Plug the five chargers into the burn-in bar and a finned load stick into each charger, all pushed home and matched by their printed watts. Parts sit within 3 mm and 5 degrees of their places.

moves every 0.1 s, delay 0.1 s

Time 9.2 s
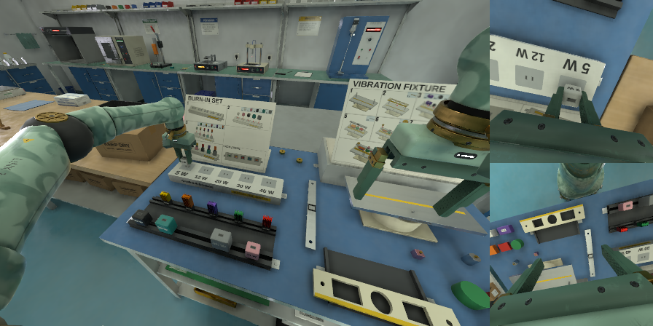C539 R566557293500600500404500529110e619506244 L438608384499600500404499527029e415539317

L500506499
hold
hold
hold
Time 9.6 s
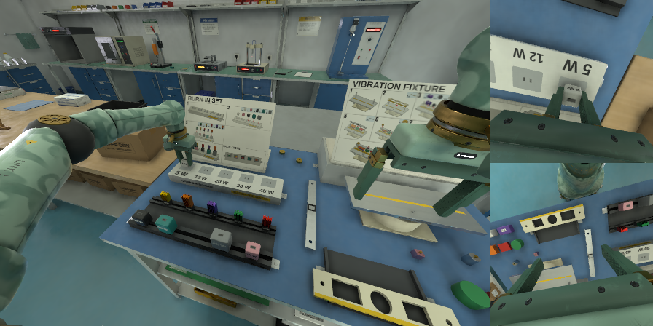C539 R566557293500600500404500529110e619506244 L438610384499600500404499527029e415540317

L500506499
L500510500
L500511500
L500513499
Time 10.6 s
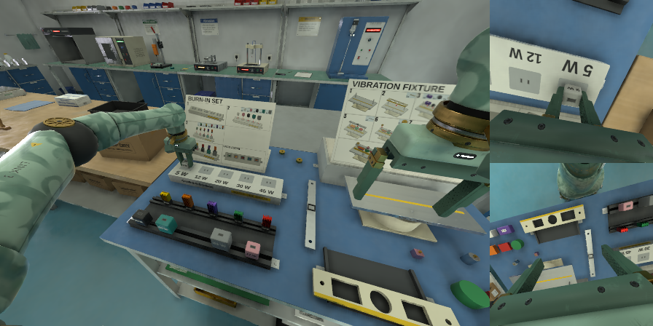C539 R566557293500600500404500529110e619506244 L438612384499600501404499527029e416542318

L500499500
L500497500
hold
hold
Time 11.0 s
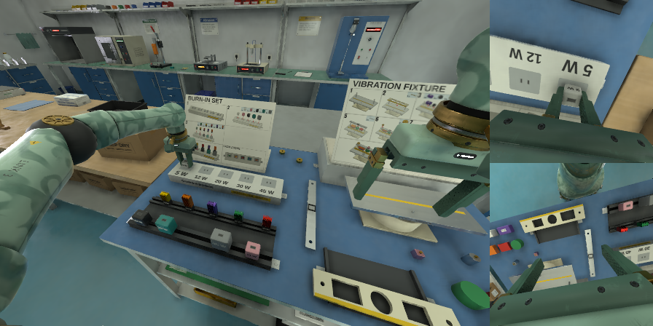C539 R567557293500600500404500529110e619506244 L438612384499600500404499528029e416541317

L500499499
hold
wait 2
L500499499500500500523
hold
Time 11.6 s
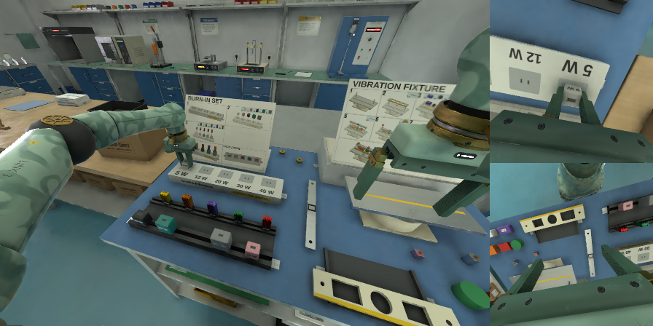C539 R567557293500600500404500529110e619506244 L438612384499600500404499528029e415541317

hold
hold
L499498497
L497492490
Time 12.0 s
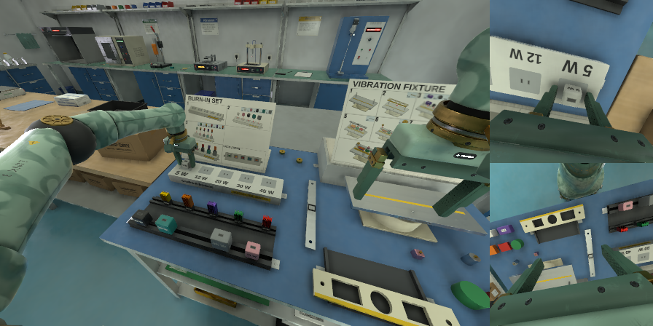C539 R567557293500600500404500529110e619506244 L438612384499600500404499528052e415541317

L495485479
L494479465
L498478455499500500500
L508480451
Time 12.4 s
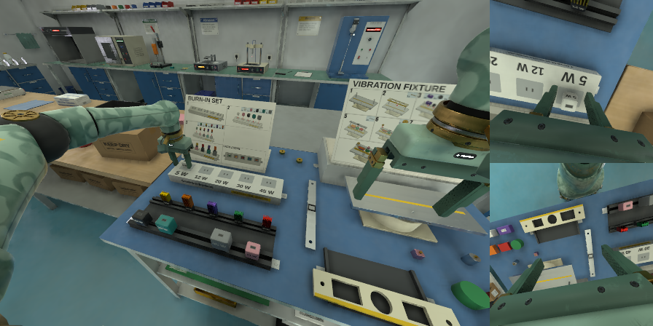C539 R567557293500600500404500529110e619506244 L437607375499600501404499528052e405536312

L518484451
L527488453
L534492456
L539496459e508487504
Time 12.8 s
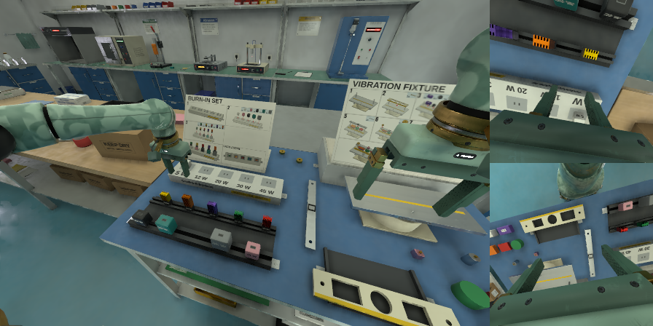C539 R567557293500600500404500529110e619506244 L444600355499600501404499528052e394531305

L542498462498500500500e517487510
L543499463
L544500463499500500500
L544499463
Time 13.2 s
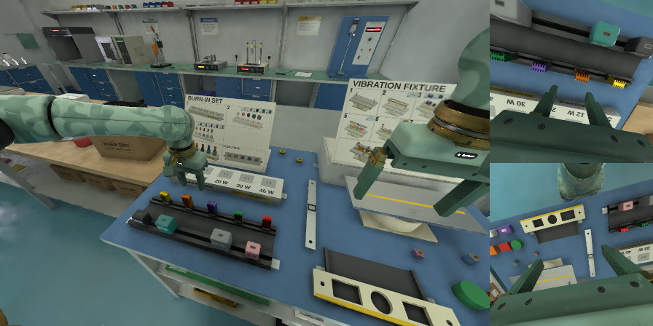C539 R566557293500600500404500529110e619506244 L461598339499600500404499528052e399526307

L544499463499500500500
L544499463
L543500464
L543501464
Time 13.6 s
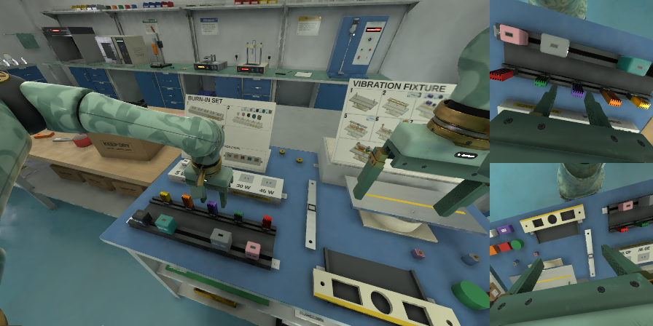C539 R566557293500600500404500529110e619506244 L480598323498600500404498528052e413521314

L542502463
L540504463
L535508465499500500500
L525512470
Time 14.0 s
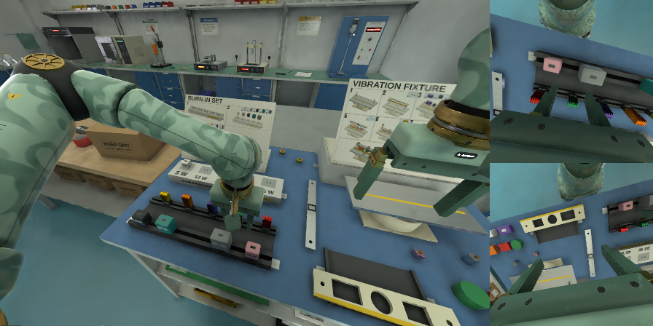C539 R566557293500600500404500529110e619506244 L498599308498600500404498528052e433517318

L515513478
L507513488
L502510495
hold
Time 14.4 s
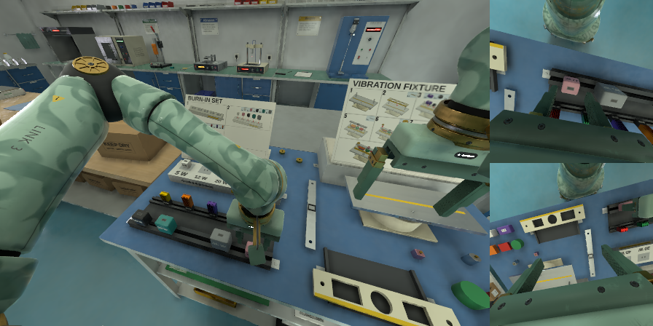C539 R566557293500600500404500529110e619506244 L506604298498600500404498528052e445519319

hold
hold
L500510499
L501519500
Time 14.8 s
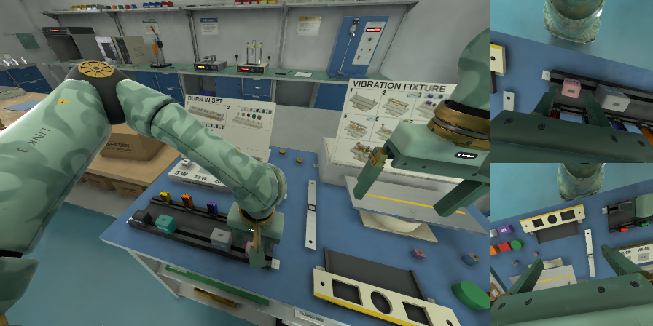C539 R566557293500600500404500529110e619506244 L506606298499600499404499528052e445520319

L501519500
L501515500
L500513499
L499510499
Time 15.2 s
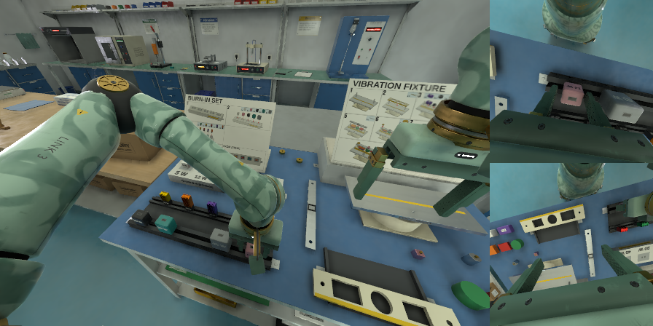C539 R566557293500600500404500529110e619506244 L506614298498600499404499528052e447525320

hold
L500501500
hold
L500500499500500500460
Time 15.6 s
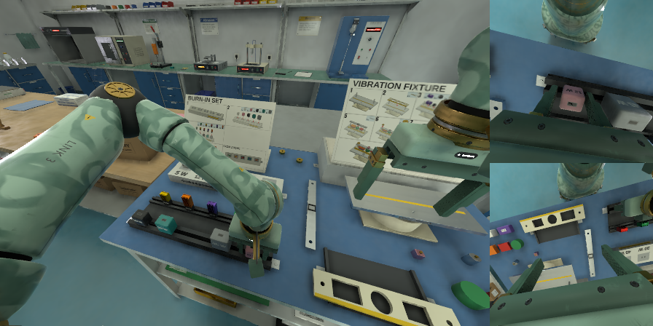C539 R566557293500600500404500529110e619506244 L506616298498600499404499528052e448527321

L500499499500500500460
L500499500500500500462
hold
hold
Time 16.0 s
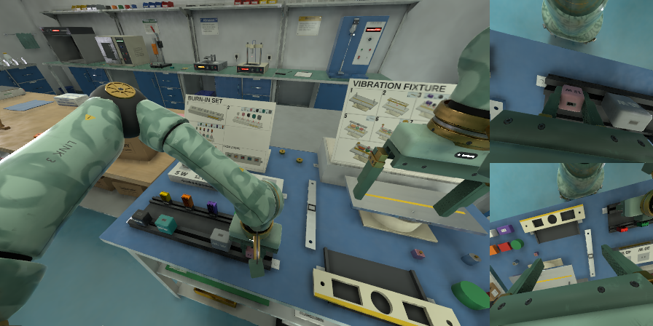C539 R566557293500600500404500529110e619506244 L506616298498600499404499528035e448527321

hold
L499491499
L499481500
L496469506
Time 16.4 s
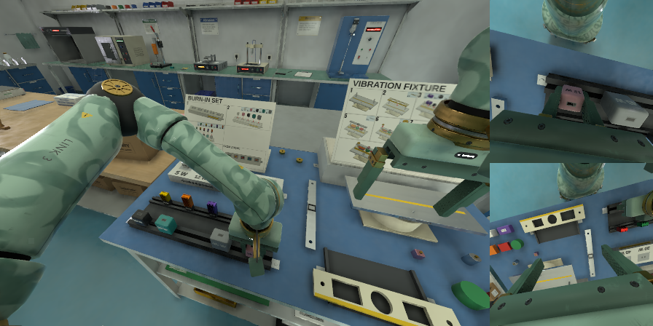C539 R566557293500600500404500529110e619506244 L506614298499600499404499528035e447526320

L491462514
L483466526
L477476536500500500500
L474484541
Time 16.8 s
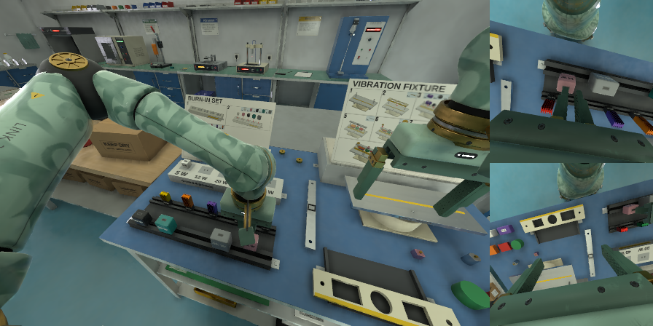C539 R566557293500600500404500529110e619506244 L501600306499600500404499528000e438518319

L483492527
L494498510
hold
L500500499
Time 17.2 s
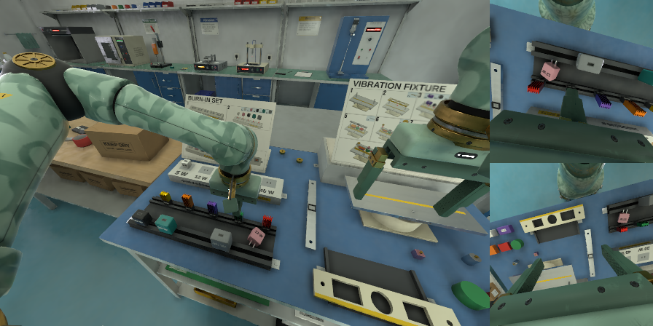C539 R566557293500600500404500529110e619506244 L495597316499600499404499528000e428517317

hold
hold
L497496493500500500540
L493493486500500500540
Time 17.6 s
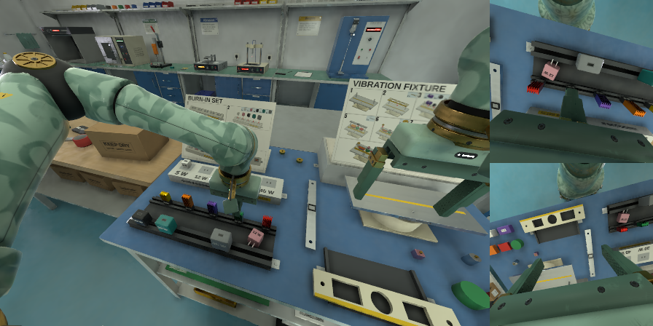C539 R566557293500600500404500529110e619506244 L495597315499600499404499528000e428517317

L483495481500500500540
L474500479500500500540
L478509480500500500540
L487516484500500500540
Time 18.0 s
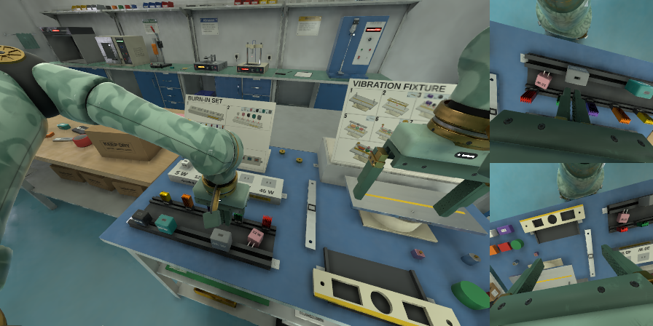C539 R566557293500600500404500529110e619506244 L487596307499600500404499528021e422515315

L495516491500500501529
L498511497
L499505499
hold
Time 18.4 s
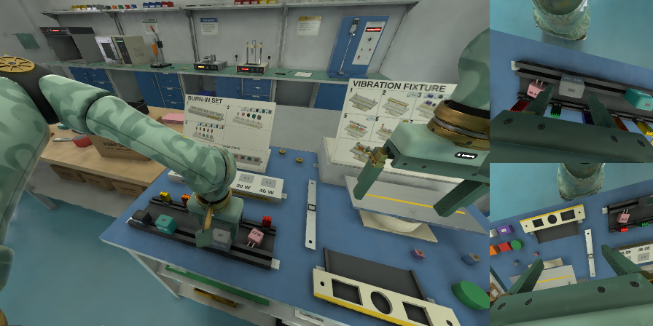C539 R566557293500600500404500529110e619506244 L485602304498600500404498528065e420518315

L500500499
hold
L500501499
L500511500
L500521500
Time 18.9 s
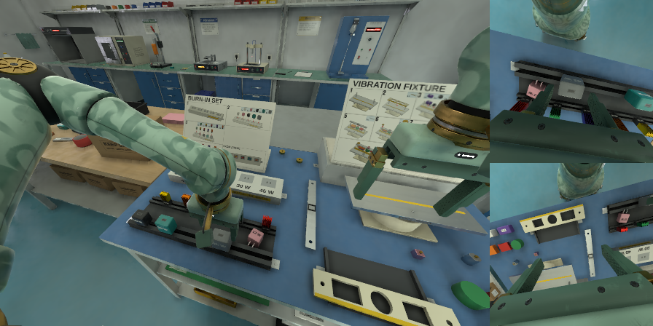C539 R566557293500600500404500529110e619506244 L485602304498600500404498528065e421519316

L500525500
L500524500500500499500
L500519500
L500513499
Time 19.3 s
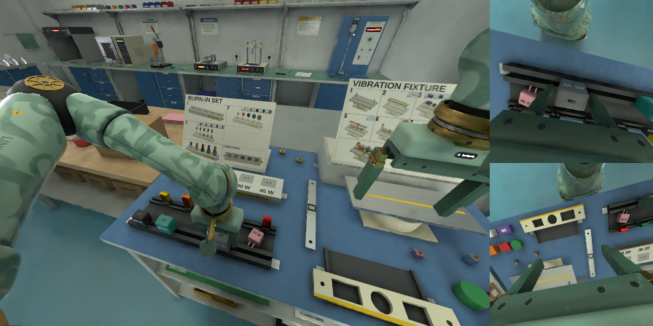C539 R566557293500600500404500529110e619506244 L485612304499600500404499528065e422526318

L500507499500500500500
hold
hold
L499499500500500500460
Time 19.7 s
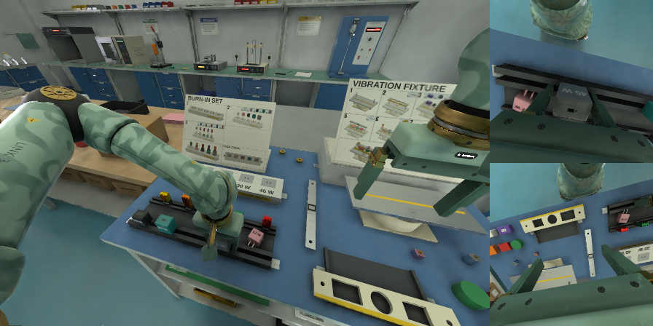C539 R566557293500600500404500529110e619506244 L485616304499600500404499528065e423529319

L499499500500500500460
L500499500500500500460
L500499499500500500490
L500499499500500500490
L500500500500500500490
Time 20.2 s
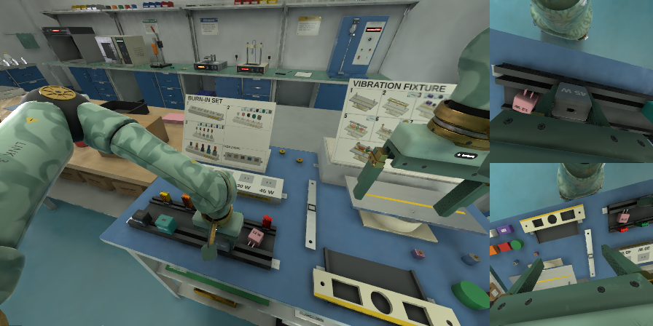C539 R566557293500600500404500529110e619506244 L485616304499600499404499528049e423528319

L500500500
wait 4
L500490499
L501478501
L507468510
